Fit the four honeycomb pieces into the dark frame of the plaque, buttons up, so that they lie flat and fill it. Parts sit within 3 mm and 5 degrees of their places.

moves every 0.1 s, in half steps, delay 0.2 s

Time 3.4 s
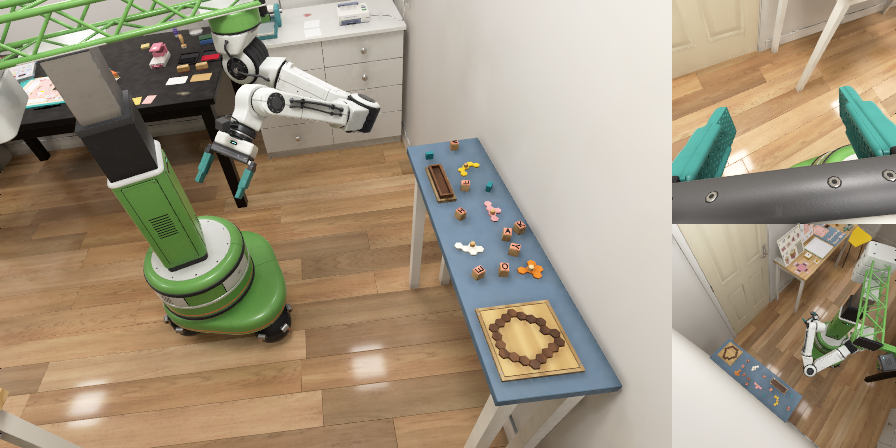C546 R415653430455560433411468532094e505655505

hold
B500497498
B501490493
B502480486
B503470479
B504461473
B505454468
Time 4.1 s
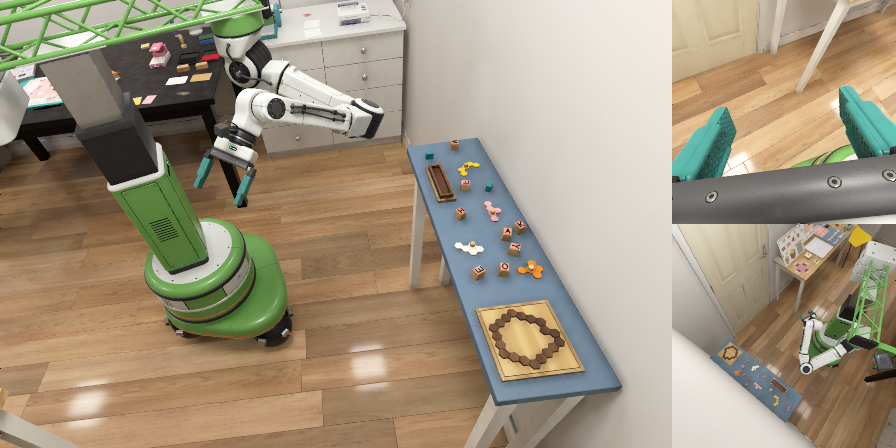C546 R415653422453560435412468534094e507655498

B505448464
B505443460
B505440458
B505440459
B505442460
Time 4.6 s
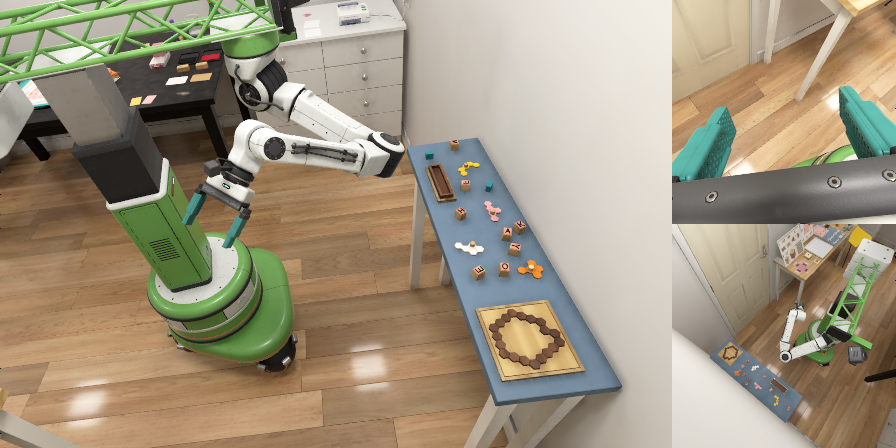C546 R415653389445560442417468546094e516655454

B504445462
B504450465
B504457470
B504466476
B503475483
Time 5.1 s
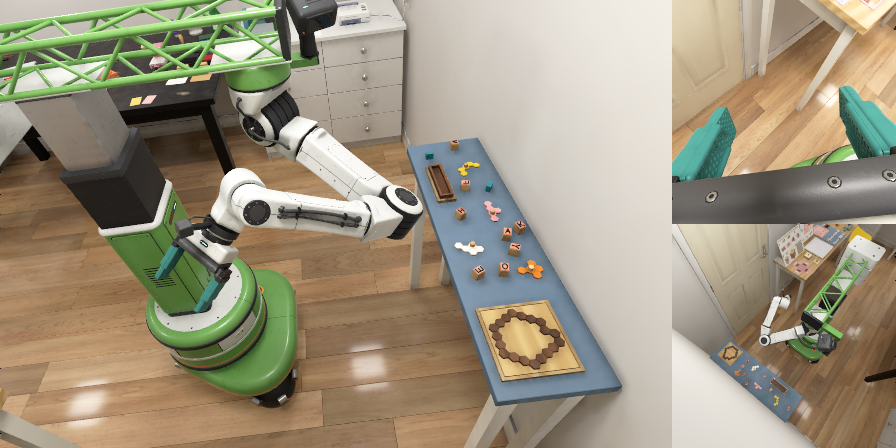C546 R410653353437560450424468557094e519655402

B501485490
hold
hold
hold
hold
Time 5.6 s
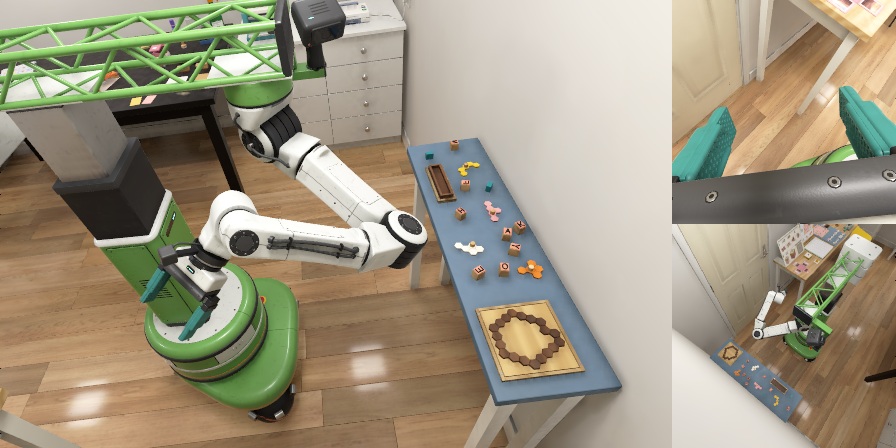C546 R407653343435560453427468560094e518655382

hold
R515502510507498502460 B500500500
R535504522516494502460
R557508534524488502460
R573510544531486501500
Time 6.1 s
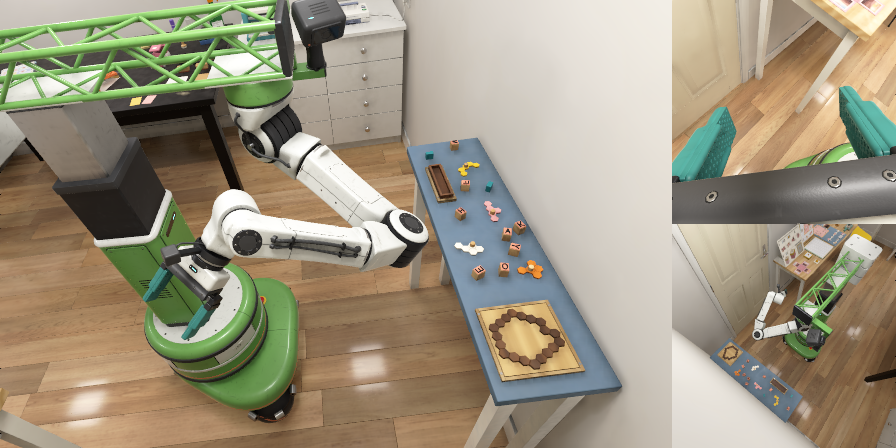C546 R409653344435561454427466559094e519655383

R587512553538482499464
R595514558541480499500
R599516560541476497500
R601516561541476497500
R599516563541474494500
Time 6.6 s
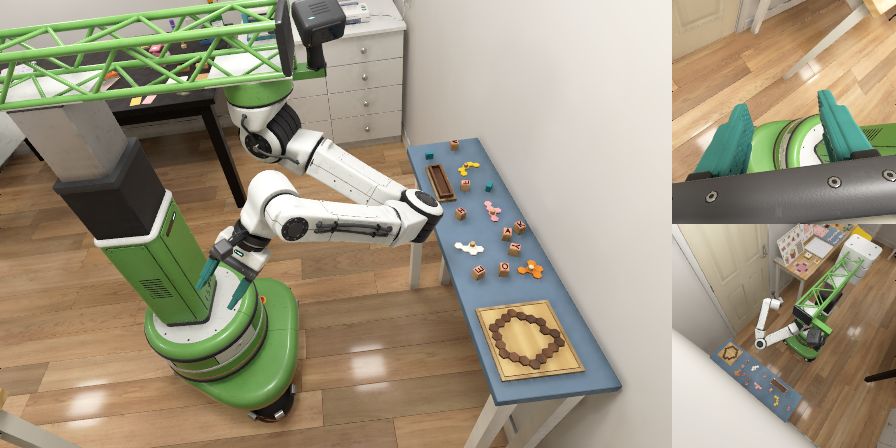C546 R430656357441572465420451534055e529657400

R599516566540472492500
R598516567538472491500
R598518567538470491500e523482602
R598518567538470488500
R598518570536468485500e516472606
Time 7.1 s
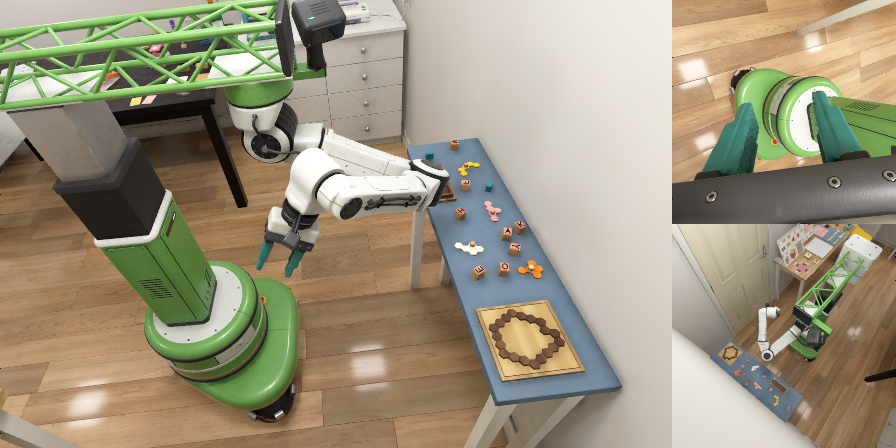C546 R455660374451585479414449495051e538656425

R596518571533468485500e515448622
R595518573531466484500e512422633
R595518573529466481500e500418633
R593518574526466481500e485418626
R592518575526466481500e475422618
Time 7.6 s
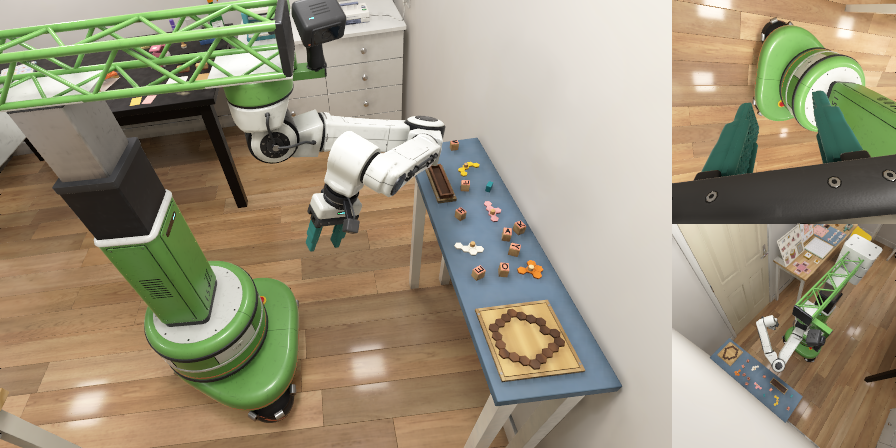C546 R480665392466594493416467457051e541646456

R590518577524466479500e467418613
R589518578520464478500e456420601
R588518580519464476500e451440594
R586516581516466476500e445452584
R586514581515466475500
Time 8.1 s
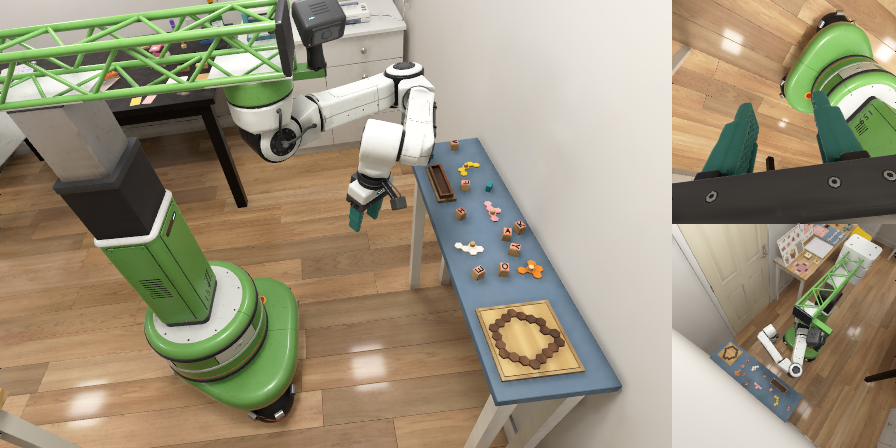C546 R503670413483598505431492428051e534626486

R585514582512466475500e445548564
R585516582510466473500e445584558
R503500500501500499500
hold
hold
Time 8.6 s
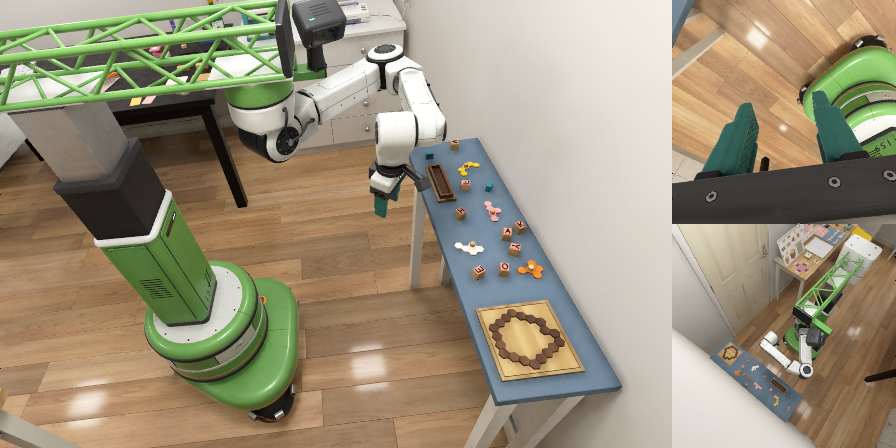C546 R516673425494599511445506417051e524620501

hold
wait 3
R499498499e506556492
Re507580487
Re506576486
Re503542492
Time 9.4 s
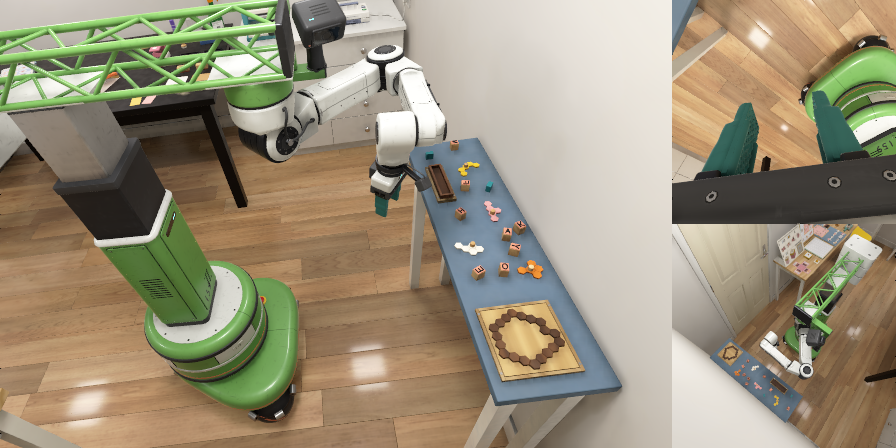C546 R516673425495599512445507417051e524623500

hold
hold
hold
R510502513497496497500e483484522
R524502527494490494500e464470543
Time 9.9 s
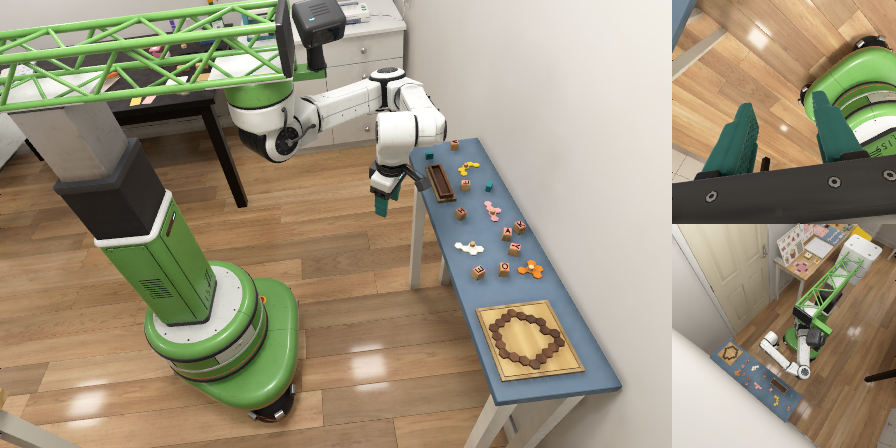C546 R516673425494599511445506417051e525634498

R540504545493482490500e445492558
R553506555492478486500e431514567
R561508566489474483500e417510569
R566510572490472481500e412506568
R569510575492470480500e414512561
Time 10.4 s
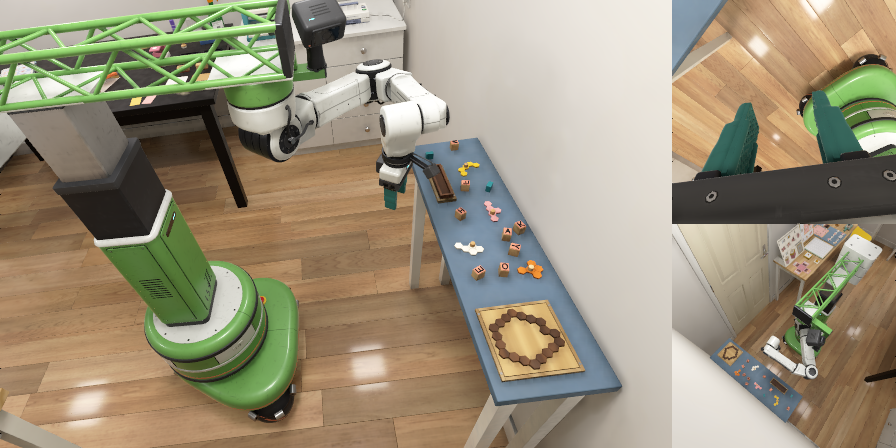C546 R524674433500600507455506411051e514632509

R569510575491470479500e418504548
R569508575492470477500e424500542
R568508576495470477500
R566510575495470477500
R569510575496470479500
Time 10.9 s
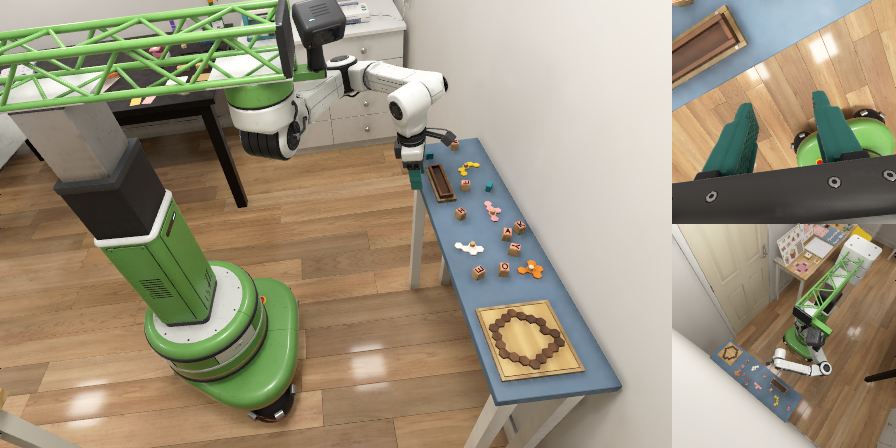C546 R541676453517599501481504402051e492634523

R568510573498470477500
R568510573499470476500
R565510573500468477500
R566510572502468476500
R566512572503470477500
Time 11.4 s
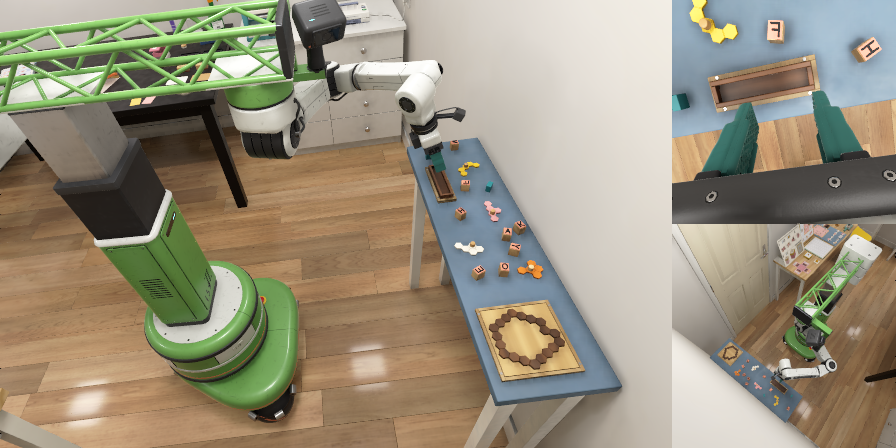C546 R559679473535593505508502400051e481639527

R565514571503470477500
R560516565505472479500
R551518553505476482500
R537522536504484487500
R524522522503490492500
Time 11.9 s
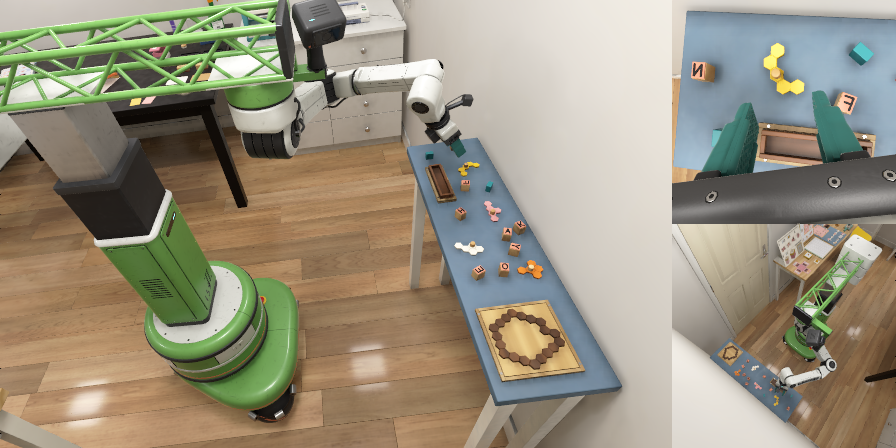C546 R575683492549585519535501406051e478644527

R511512509
R504504501
hold
hold
R508514500
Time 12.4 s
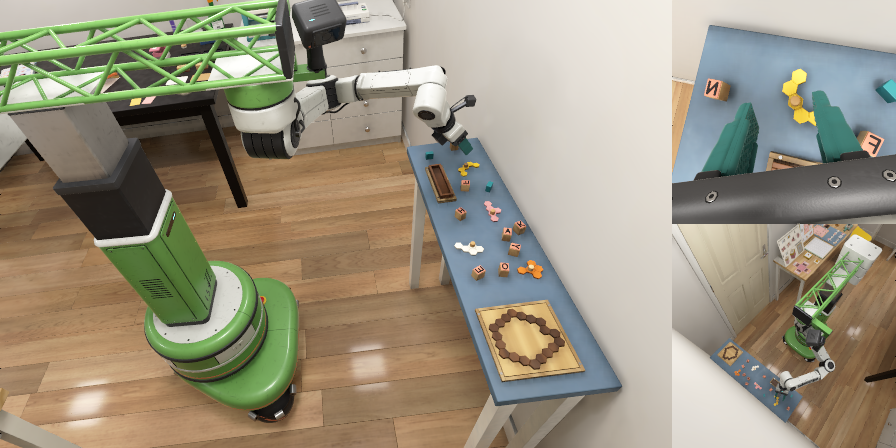C546 R581687498553581525543500410051e479648526

R520530500
R527540502
R528538501501500499500
R523530500
R516520502
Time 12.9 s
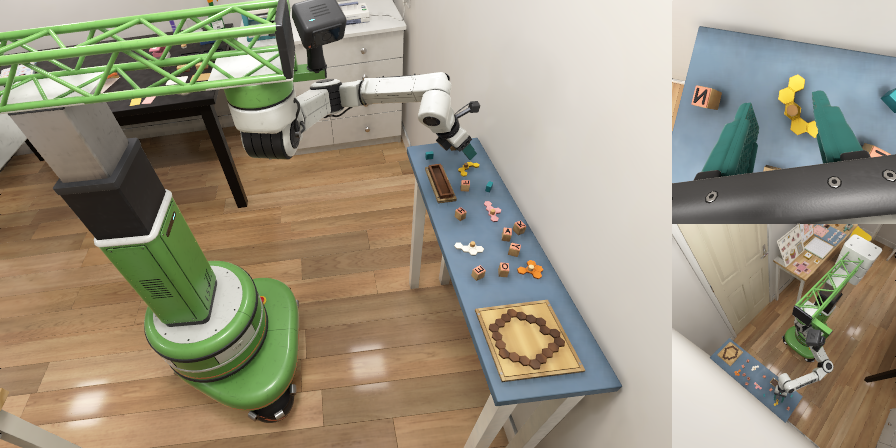C546 R585693498553581525543500410051e481650524

R507508502
hold
hold
R500500500
hold
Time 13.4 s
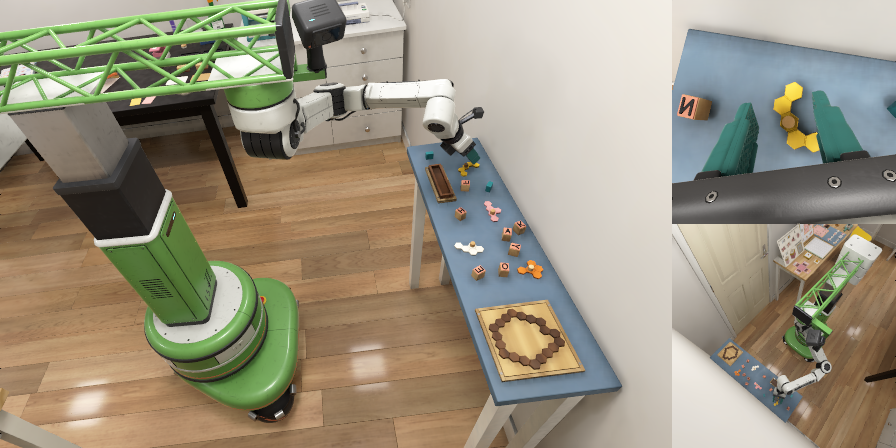C546 R588697498553581526543500410051e484652523

R500506500500500500478
R500516500
R500524500
R500526500
R500522500
R500516500
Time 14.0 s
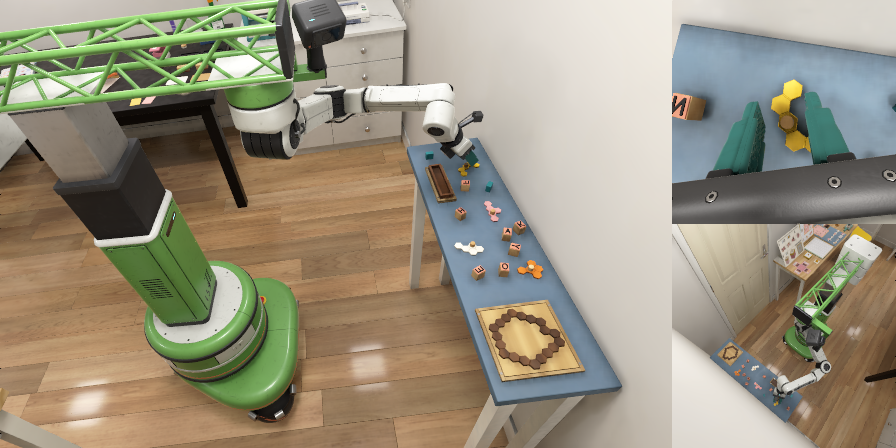C546 R588701498553581526543500410034e483654522

R500508500497500500472
R500504500
R500502500500500500500
R499502499
hold
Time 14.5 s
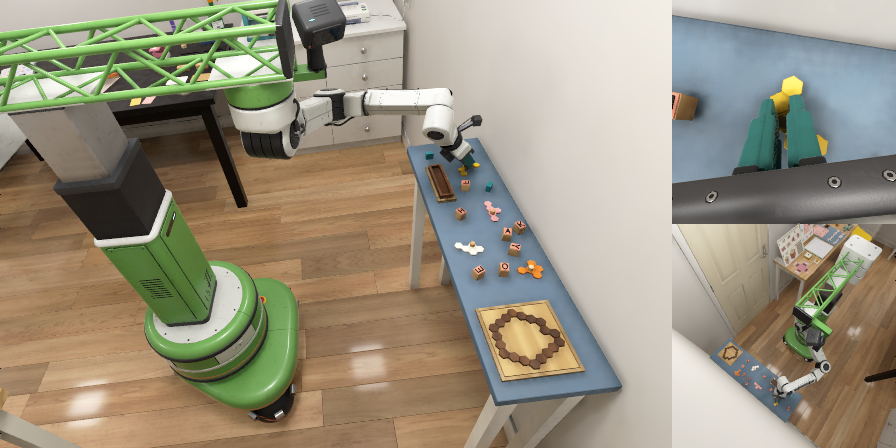C546 R588704499553581525543499410012e483656522

hold
R499482499
R499462496
R500444477500504500500
R499442453500510500500
R499456421500518500500
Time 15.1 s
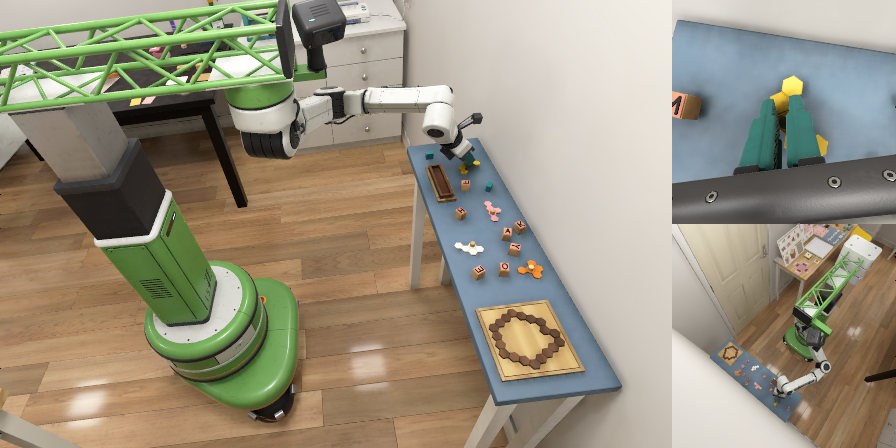C546 R588700498553581525543500410012e483654522

R499474398500524500500
R499490381500528500500
R500496378500528500500
R500500378500526500500
R498500380500526500500
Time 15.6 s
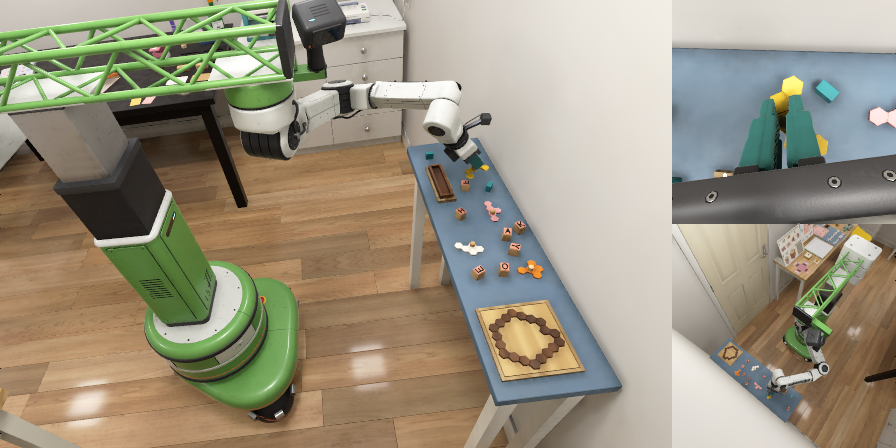C546 R588691477557581516527500404012e491650520

R499500381500528500500
R498498380500528500500
R498498380499528501500
R498498380499526499500
R499500381499526499500
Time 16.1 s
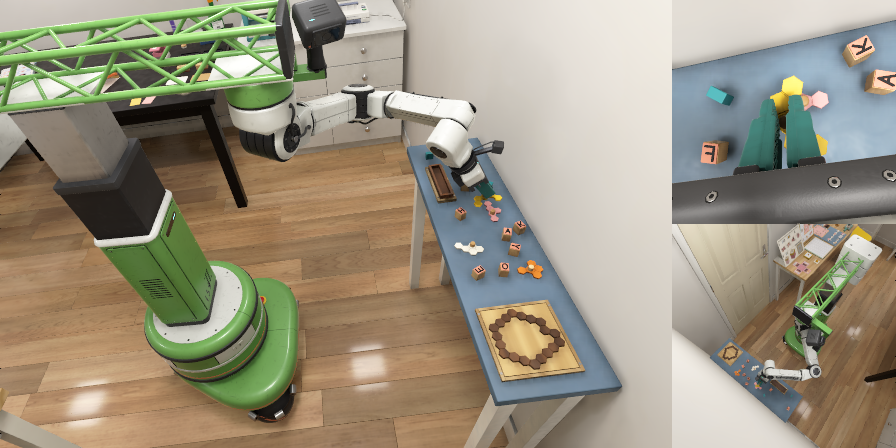C546 R588691446559581502503500400012e505650512

R498500380500528500500
R498498380500528500500
R498498380500528500500
R498498380500526500500
R498498380500528500500
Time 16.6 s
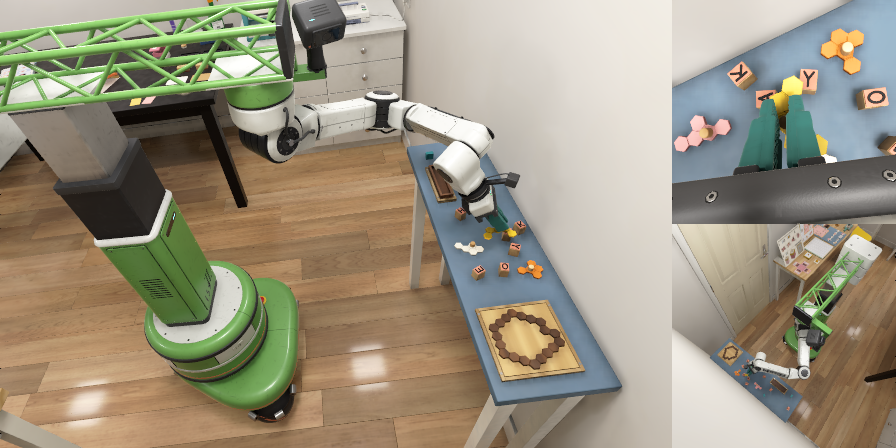C546 R588691415557581488479500402012e521650497

R497498381499528499500
R497500381499528499500
R497502381497526500500
R497502384499526501500
R498506394500524500500
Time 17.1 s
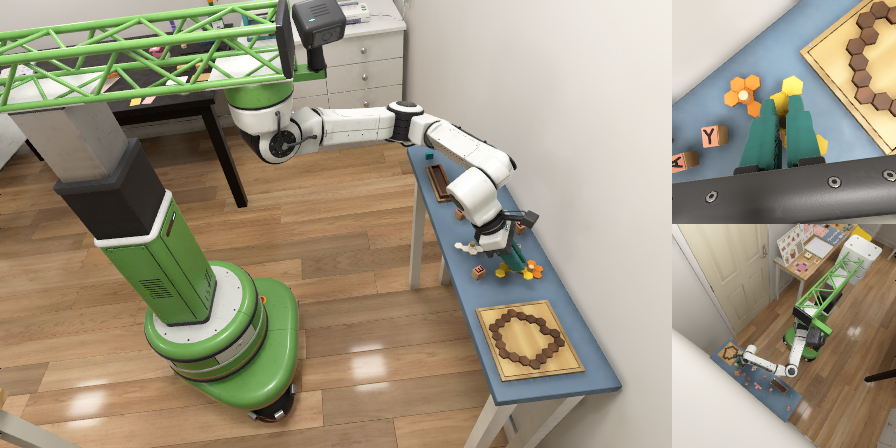C546 R588691383553581474456500410012e534649478

R498512408499520499500
R498520438499514499500
R499522465500510500500
R499516484
hold
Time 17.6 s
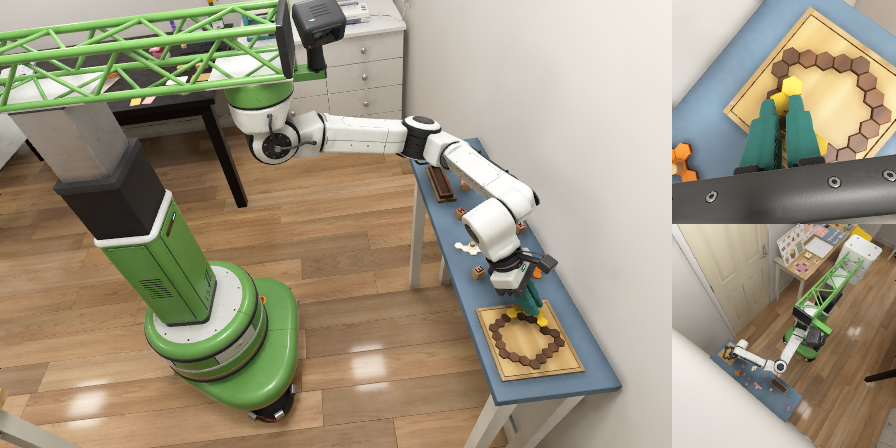C546 R588694358547581464440500420012e540649459

hold
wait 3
R500498503
hold
hold
hold
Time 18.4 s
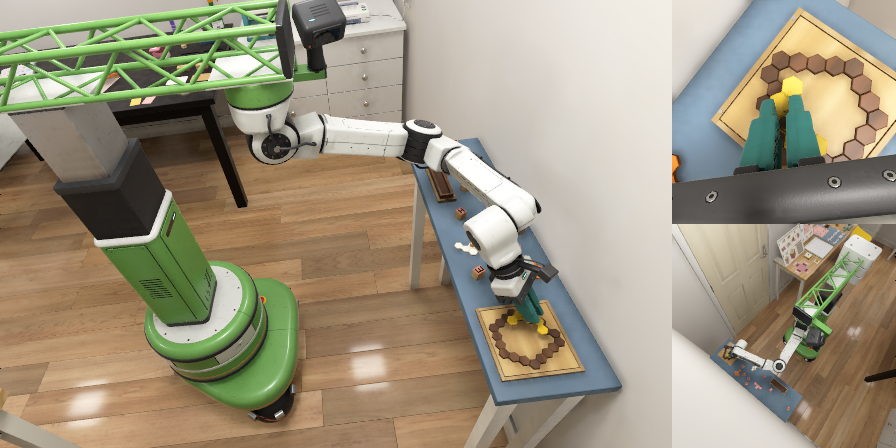C546 R588696356546581464438500422012e540650458

R500506500
R499514499
R499518499
R499518499
R500516500
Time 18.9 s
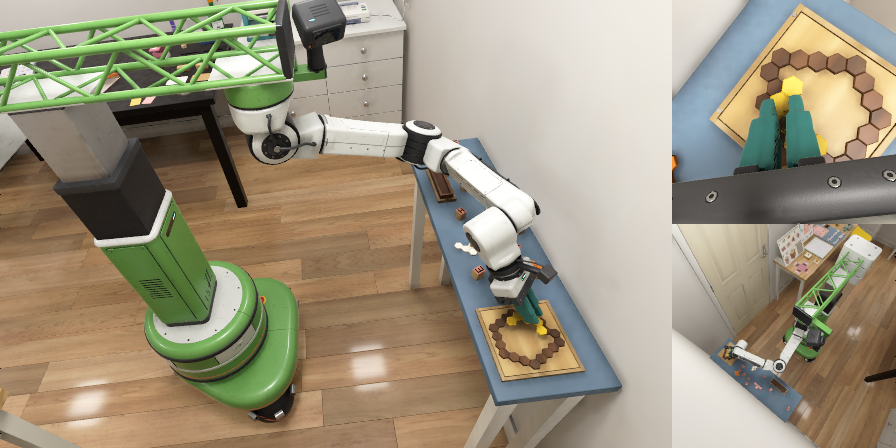C546 R588697356546581464438500422012e540651458

R500514500
R500512500
R500510500
hold
hold
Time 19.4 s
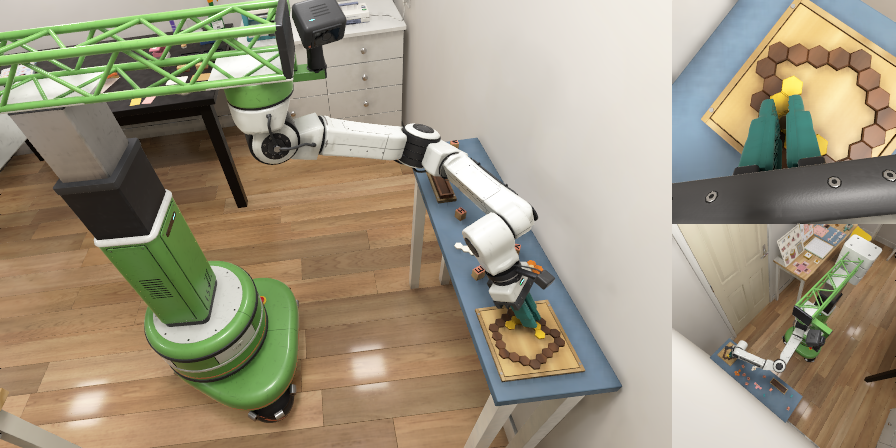C546 R588701356546581463438500422012e539653458

hold
R500500500500500500510
R500500500500500500508
hold
hold
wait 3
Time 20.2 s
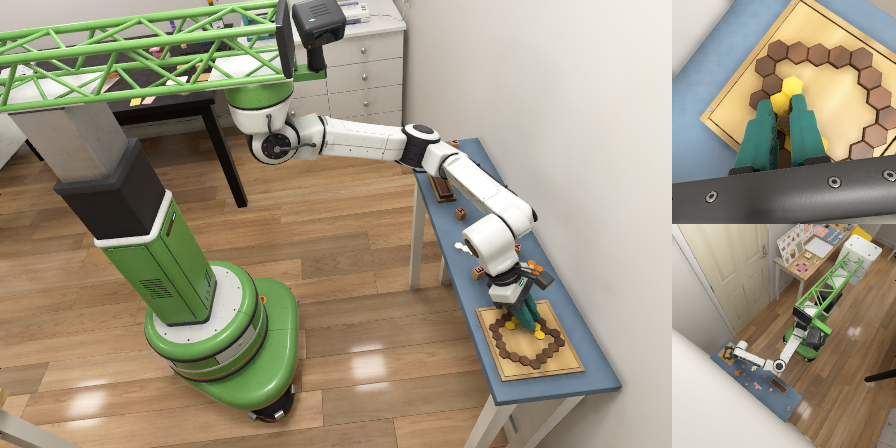C546 R588702356546581464438500422020e539654458

hold
R499482501
R499464504499498499531
R495454524500492500500
R488456548500484500500
R483466575500476500500
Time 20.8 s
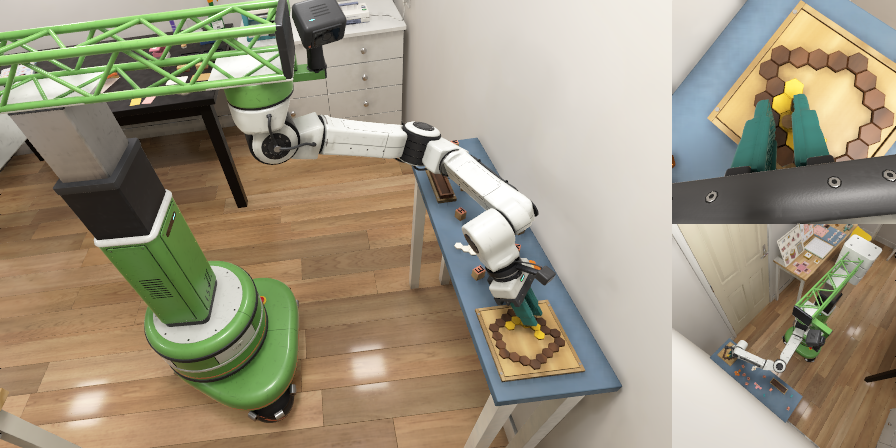C546 R588697357546581464439500421020e539652458

R480482594500468500500
R478494604501466501500
R477498606501466501500
R477502608501466501500
R477502608501464501500
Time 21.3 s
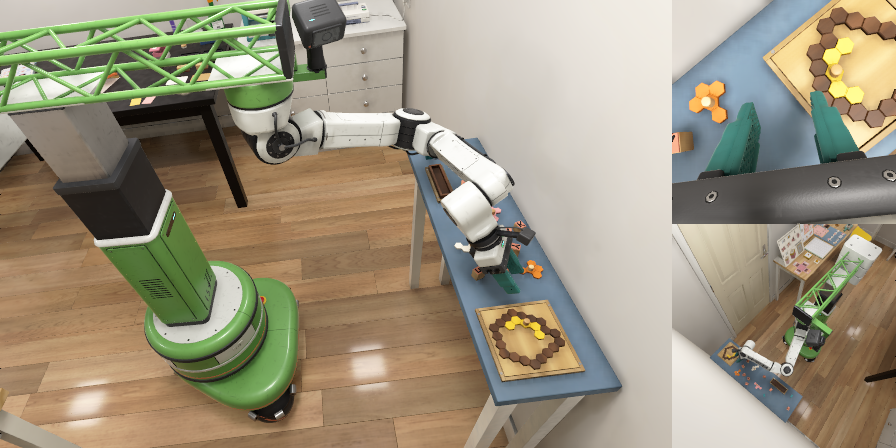C546 R583691379554581476460500409051e536650472

R477504608501464501500
R475506604501466501500
R478512596501470501500
R483518580501474501500
R488524554501482501500
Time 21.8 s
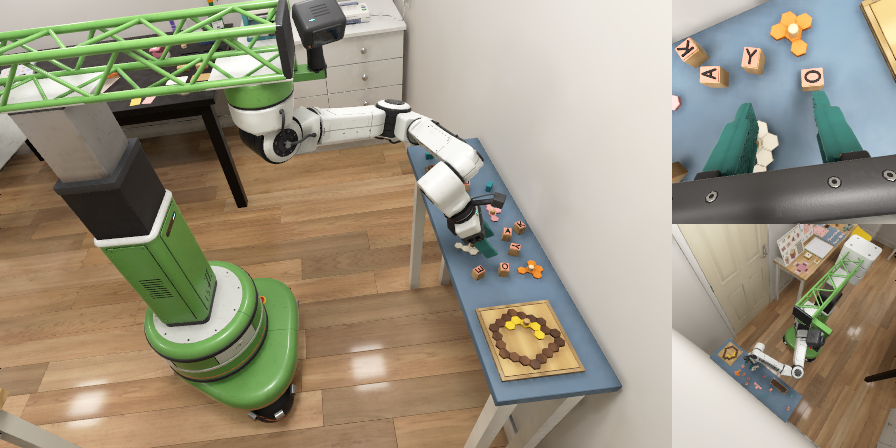C546 R576692406558581493489500401051e526652490

R492524530500488500500
R496516513
hold
hold
R500500500
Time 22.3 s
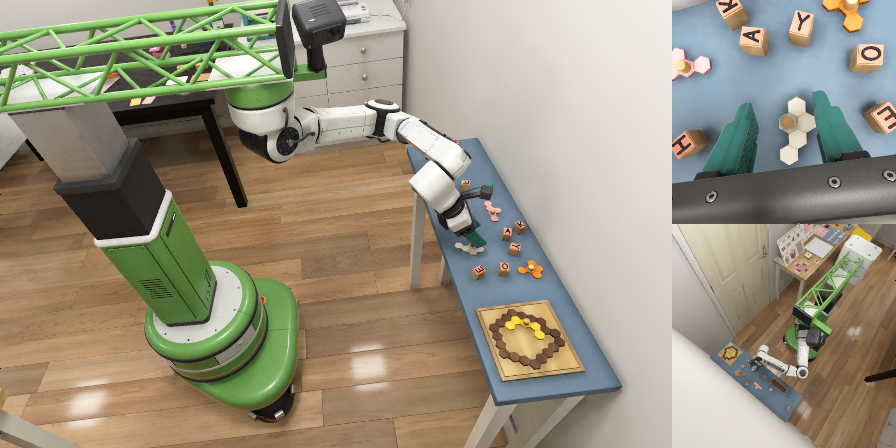C546 R574697416558581500501500400051e519656496

hold
R500506500500500500478
R500516500501500501500
R497524500
R497526500
R500522500
R500514500
